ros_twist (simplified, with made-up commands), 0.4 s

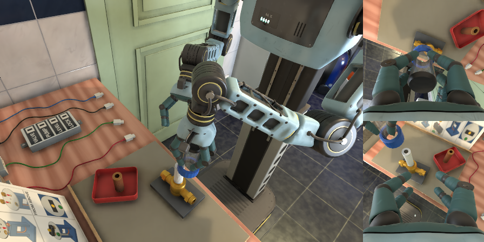R 411 -83 188, 61 36 -70, 51 -86 1, 46, tips 18 -31 131, 19 31 131, -19 31 131, -19 -31 131. L 481 54 217, 9 -1 -100, 40 -91 5, 15, tips 19 14 131, 19 -16 130, -19 -19 130, -19 17 130. Base. Camera 763 298 688, -51 -52 -68, -75 66 7

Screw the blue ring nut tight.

right_twist: {linear: {x: -0.038, y: -0.079, z: 0.007}, angular: {x: 0.00, y: 0.03, z: -0.01}}
right_gripper: {position: 0.046}
right_thumb: {thumb_x: 0.000, thumb_y: 0.000, thumb_z: 0.000}
right_index: {index_x: 0.000, index_y: 0.000, index_z: 0.000}
right_middle: {middle_x: 0.000, middle_y: 0.000, middle_z: 0.000}
right_ring: {ring_x: 0.000, ring_y: 0.000, ring_z: 0.000}
left_twist: {linear: {x: 0.001, y: -0.051, z: -0.032}, angular: {x: 0.02, y: 0.14, z: 0.01}}
left_gripper: {position: 0.000}
left_thumb: {thumb_x: 0.000, thumb_y: -0.003, thumb_z: 0.000}
left_index: {index_x: 0.000, index_y: 0.003, index_z: -0.002}
left_middle: {middle_x: 0.000, middle_y: 0.004, middle_z: -0.002}
left_ring: {ring_x: 0.000, ring_y: -0.003, ring_z: 0.001}
cmd_vel: {linear: {x: 0.000, y: 0.000}, angular: {z: 0.000}}
